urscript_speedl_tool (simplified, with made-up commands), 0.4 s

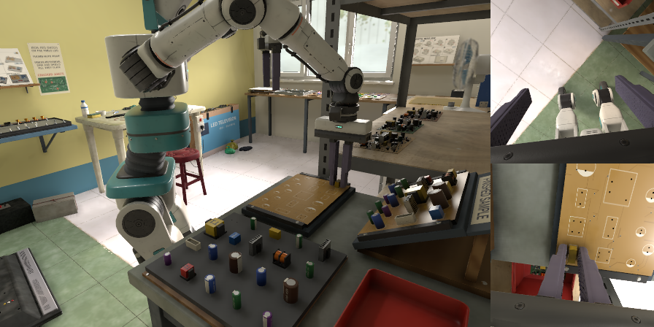R 236 319 730, 0 100 0, -78 0 63, 18. L 90 98 1109, 0 100 0, 16 0 -99, 128. Base. Camera 1217, -1 34 94, 100 4 0

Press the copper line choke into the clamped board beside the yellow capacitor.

right: speedl(in_tool([0.025, -0.004, -0.107, 0.00, 0.00, -0.11]), a=5)
right: rq_move(194)
left: speedl(in_tool([0.000, 0.000, 0.000, 0.00, 0.00, 0.00]), a=5)
left: rq_move(0)
set_base([0.000, 0.000, 0.000])
